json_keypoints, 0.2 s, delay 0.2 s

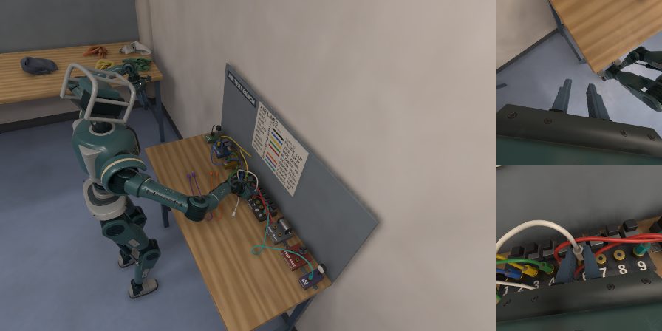R 657 -326 96, 81 -2 -58, -4 -100 -1, 16. L 312 415 284, 19 -22 -96, -73 -68 1, 27. Base. Camera -53 -1132 1344, 44 56 -70, 85 -51 13
{"right": {"points": [559.6, -323.0, 166.0, 658.0, -307.9, 96.6, 656.8, -343.6, 96.3]}, "left": {"points": [289.1, 441.5, 398.4, 294.5, 399.4, 283.7, 329.2, 431.5, 283.3]}, "base": [0.0, 0.0, 0.000]}

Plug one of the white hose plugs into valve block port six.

{"right": {"points": [560.7, -322.8, 156.3, 658.8, -315.7, 86.9, 658.1, -335.7, 86.7]}, "left": {"points": [288.9, 441.7, 398.1, 294.4, 399.4, 283.4, 329.0, 431.5, 283.0]}}
